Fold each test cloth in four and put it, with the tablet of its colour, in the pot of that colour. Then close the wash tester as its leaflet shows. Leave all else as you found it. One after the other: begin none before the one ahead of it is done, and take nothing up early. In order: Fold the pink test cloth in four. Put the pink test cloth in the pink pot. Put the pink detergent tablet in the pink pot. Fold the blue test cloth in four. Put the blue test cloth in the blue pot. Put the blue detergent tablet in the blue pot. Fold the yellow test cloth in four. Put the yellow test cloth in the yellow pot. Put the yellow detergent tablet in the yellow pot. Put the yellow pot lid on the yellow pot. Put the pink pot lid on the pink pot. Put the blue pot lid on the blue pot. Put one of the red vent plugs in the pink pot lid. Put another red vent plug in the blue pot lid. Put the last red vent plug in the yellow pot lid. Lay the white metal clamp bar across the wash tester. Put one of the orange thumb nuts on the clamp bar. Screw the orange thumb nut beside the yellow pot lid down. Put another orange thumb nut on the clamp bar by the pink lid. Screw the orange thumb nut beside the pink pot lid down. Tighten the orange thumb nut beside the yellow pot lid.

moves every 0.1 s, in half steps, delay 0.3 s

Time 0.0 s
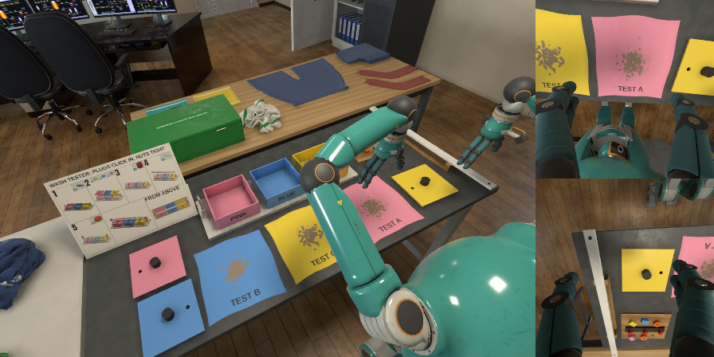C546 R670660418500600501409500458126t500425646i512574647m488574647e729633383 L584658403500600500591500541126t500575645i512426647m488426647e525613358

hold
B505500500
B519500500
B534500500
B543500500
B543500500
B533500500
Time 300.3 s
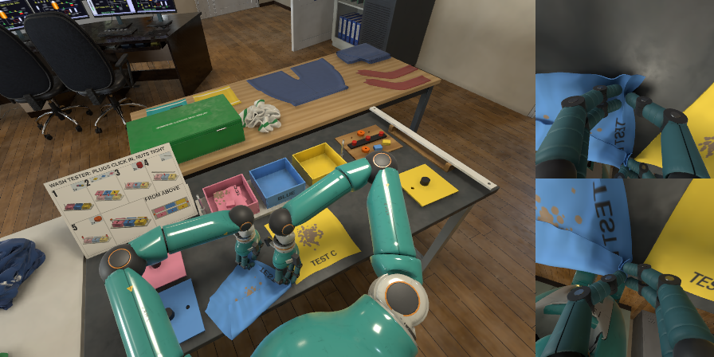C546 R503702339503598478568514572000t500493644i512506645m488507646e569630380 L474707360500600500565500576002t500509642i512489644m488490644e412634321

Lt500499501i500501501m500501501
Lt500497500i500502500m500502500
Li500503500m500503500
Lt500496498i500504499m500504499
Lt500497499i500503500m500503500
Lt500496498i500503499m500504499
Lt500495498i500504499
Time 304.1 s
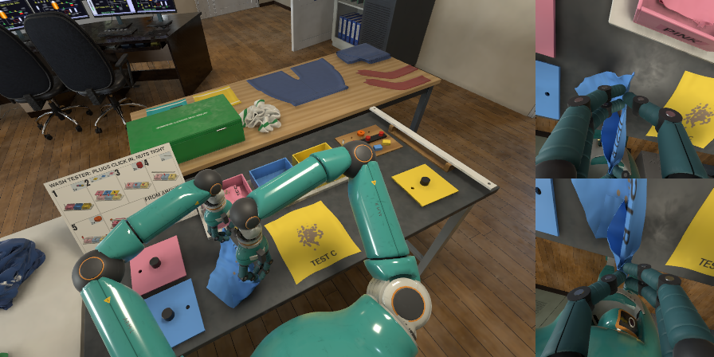C546 R480673330499599487574510567000t500494643i512506645m488504644e546611371 L454676369500600500579500561000t500506643i512493645m488494645e405623312

R453460482502502502500 L462456494502508502500
R455462482502502502500 L460456492502508502500
R453462482502504504500t500507497 L458456492502508502500
R453462482e462480464 L458458492502508502500
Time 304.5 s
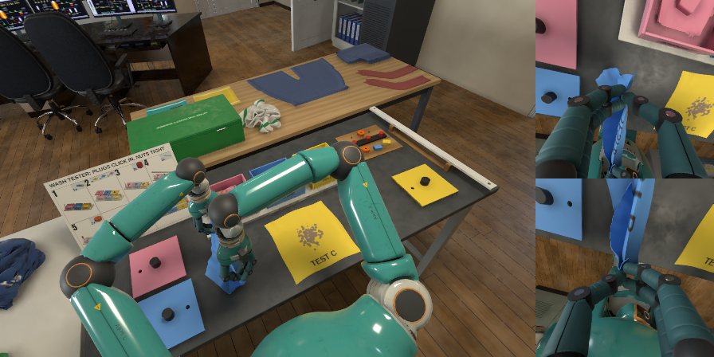C546 R470664326497599488575510566000t500494643i512506645m488503644e537608365 L446666368500600501584500555000t500506643i512493645m488494645e403620308

R453462482502502502500 L456460490504508502500
R451464480502502502500 L455460486504510502500
R451466480502502502500i500494498 L455460486502510502500e489484473
R457470482500502502500 L461464486502508502500
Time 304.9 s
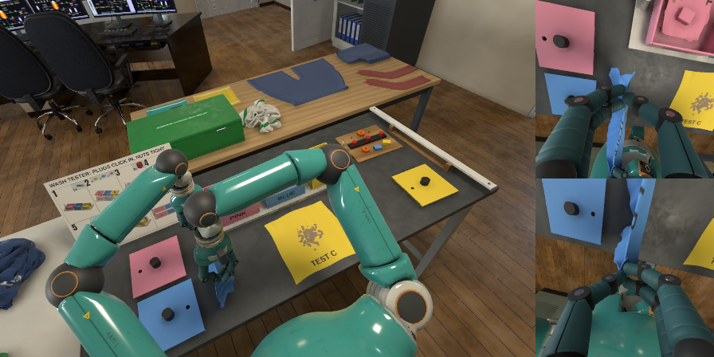C546 R459655322495599489576510564000t500494644i512506645m488503644e529604358 L437656366499600502587500549000t500506643i512493645m488494645e400618303

R463474486500502504500 L467470486502506500500
R475482489 L474480491
R484490493 L484488495500502502500
R492494498m500497499 L492494498
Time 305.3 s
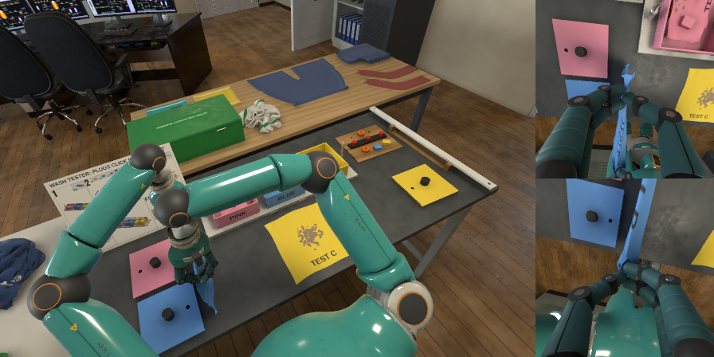C546 R449648318494599490577511563000t500494644i512506645m488503644e521602351 L428648363498600505590500543000t500506643i512493645m488494645e397616297

hold
hold
hold
hold
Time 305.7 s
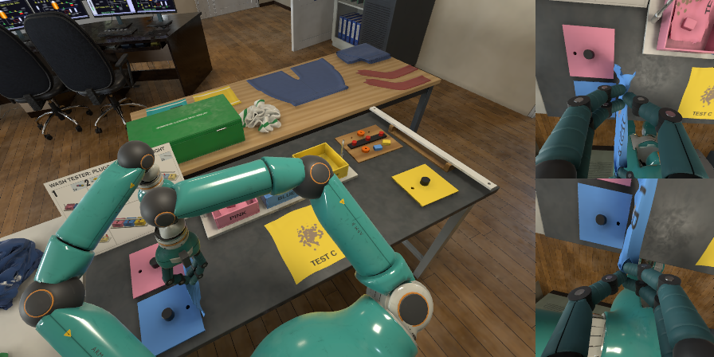C546 R446646317493599491577512563000t500494644i512506645m488503644e519602349 L425646362497600505591500542000t500506643i512493645m488494645e397615296

hold
hold
hold
hold
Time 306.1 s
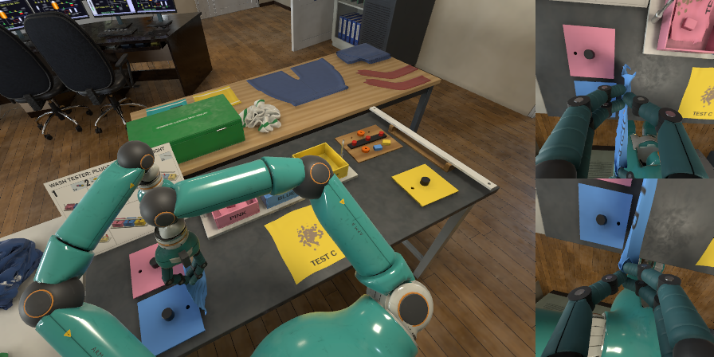C546 R446646317493599491577512563000t500494644i512506645m488503644e519602349 L425646362497600505591500542000t500506643i512493645m488494645e397615296

hold
hold
hold
hold
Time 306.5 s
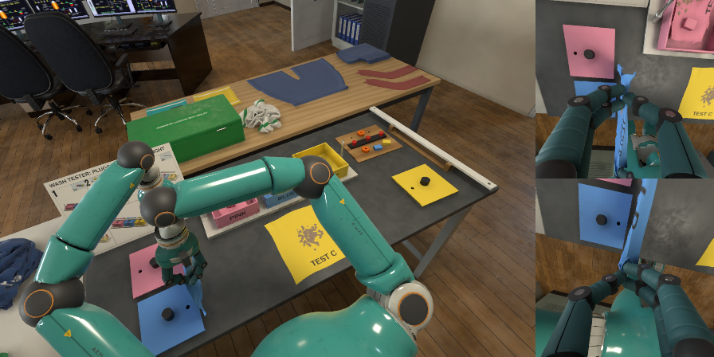C546 R446646317493599491577512563000t500494644i512506645m488503644e519602349 L425646362497600505591500542000t500506643i512493645m488494645e397615296

hold
hold
hold
hold
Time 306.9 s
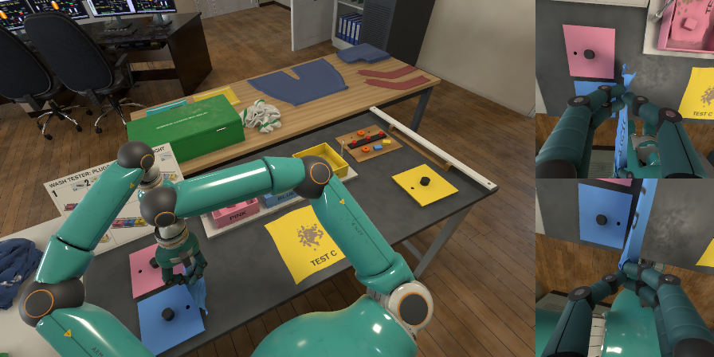C546 R446646317493599491577512563000t500494644i512506645m488503644e519602349 L425646362497600505591500542000t500506643i512493645m488494645e397615296

hold
hold
hold
hold
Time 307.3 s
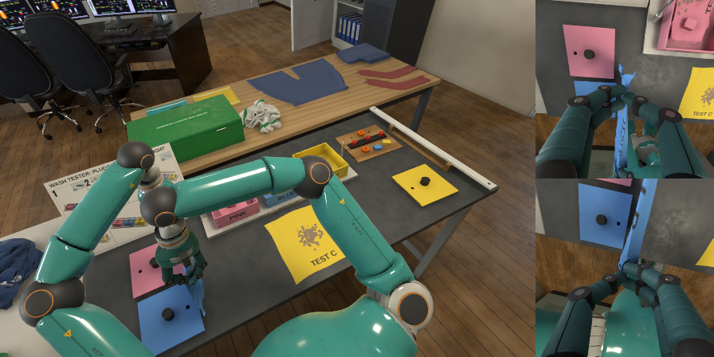C546 R446646317493599491577512563000t500494644i512506645m488503644e519602349 L425646362497600505591500542000t500506643i512493645m488494645e397615296

hold
hold
hold
hold
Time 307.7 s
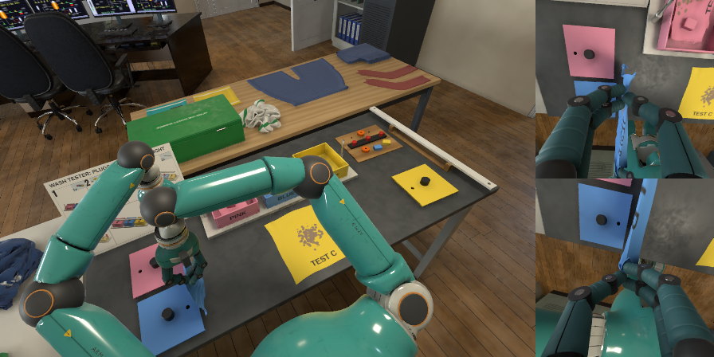C546 R446646317493599491577512563000t500494644i512506645m488503644e519602349 L425646362497600505591500542000t500506643i512493645m488494645e397615296

hold
hold
hold
hold
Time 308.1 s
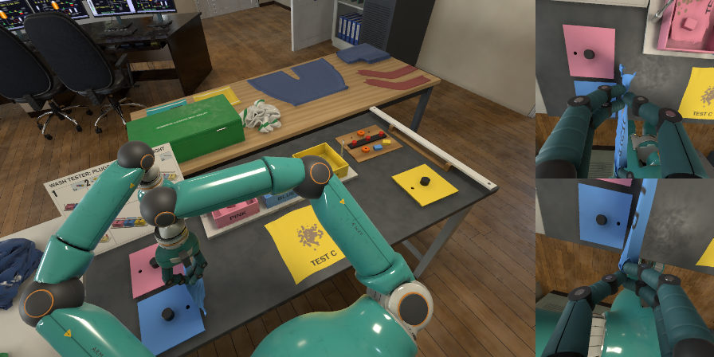C546 R446646317493599491577512563000t500494644i512506645m488503644e519602349 L425646362497600505591500542000t500506643i512493645m488494645e397615296

hold
hold
hold
hold
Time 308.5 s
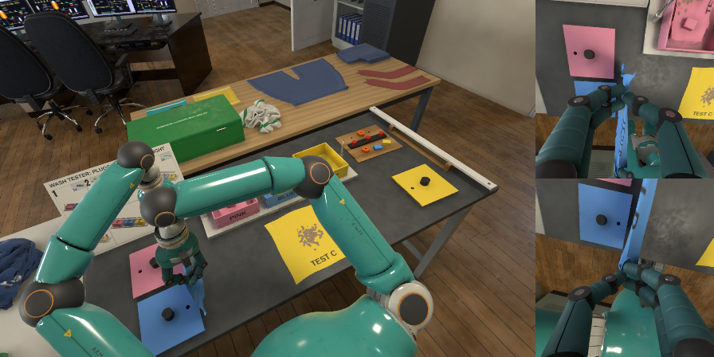C546 R446646317493599491577512563000t500494644i512506645m488503644e519602349 L425646362497600505591500542000t500506643i512493645m488494645e397615296

hold
hold
hold
R506500500 L506500502
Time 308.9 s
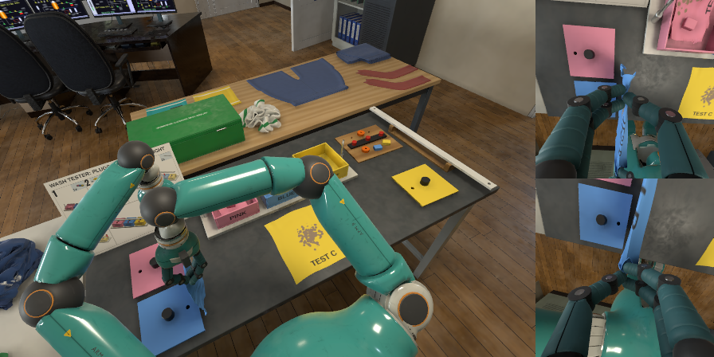C546 R446646317493599491577512563000t500494644i512506645m488503644e519602349 L425646362497600505591500542000t500506643i512493645m488494645e397615296

R512500505 L512500507
R520500509500500498500 L522500511
R529500513 L529500513
R537500516 L537498516
R543500518 L541498520
R543498518500500498500e539492518 L545500520
